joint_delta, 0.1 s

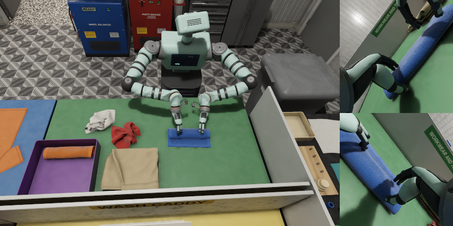R joints 86 46 -71 108 66 -91 104, 574 -54 858, 11 0 -99, 98 15 11, 43, tips 13 11 105, 18 67 105, 3 67 105. L joints 90 54 -95 119 34 -85 127, 566 97 827, 42 0 -91, -89 16 -42, 56, tips 12 -6 105, 18 -74 106, 3 -74 105. Torso joints 162. Base. Camera 1237 -173 1953, -58 5 -81, 2 100 5

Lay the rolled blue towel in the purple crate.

R485496492514463496520507t500497500i500503500m500503500 L498498498496495502501503t501502500i500500500m500500500
